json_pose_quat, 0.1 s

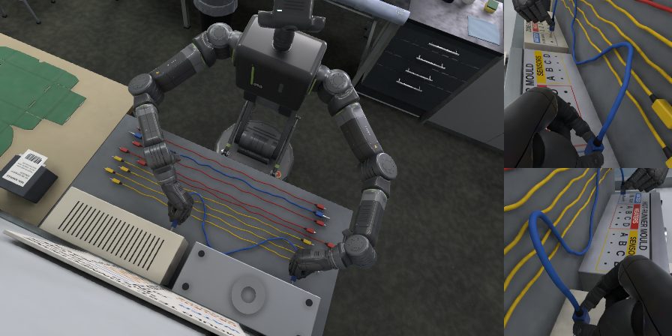R 683 -83 57, 71 2 -71, -1 100 2, 3, tips 15 35 124, 16 60 125, 7 45 63, -10 42 56, -22 42 51. L 682 341 58, 61 -3 -80, 3 100 -2, 2, tips 16 -36 124, 16 -60 125, 7 -45 63, -10 -43 56, -22 -42 51. Base. Camera 819 133 951, -42 -6 -90, -39 91 12
{"right": {"position": [0.683, -0.083, 0.057], "rotation": [0.384, 0.000, 0.923, 0.011], "gripper": 0.003, "thumb": [0.015, 0.035, 0.124], "index": [0.016, 0.060, 0.125], "middle": [0.007, 0.045, 0.063], "ring": [-0.010, 0.042, 0.056], "little": [-0.022, 0.042, 0.051]}, "left": {"position": [0.682, 0.341, 0.058], "rotation": [0.320, 0.009, 0.947, -0.015], "gripper": 0.002, "thumb": [0.016, -0.036, 0.124], "index": [0.016, -0.060, 0.125], "middle": [0.007, -0.045, 0.063], "ring": [-0.010, -0.043, 0.056], "little": [-0.022, -0.042, 0.051]}, "base": [0.000, 0.000, 0.000]}

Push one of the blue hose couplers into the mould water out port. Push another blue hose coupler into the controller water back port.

{"right": {"position": [0.685, -0.083, 0.057], "gripper": 0.000, "thumb": [0.019, 0.053, 0.118], "index": [0.019, 0.042, 0.118], "middle": [0.007, 0.045, 0.064], "ring": [-0.010, 0.042, 0.057], "little": [-0.021, 0.041, 0.052]}, "left": {"position": [0.682, 0.341, 0.057], "gripper": 0.000, "thumb": [0.018, -0.054, 0.118], "index": [0.019, -0.042, 0.118], "ring": [-0.010, -0.043, 0.057], "little": [-0.021, -0.041, 0.051]}}
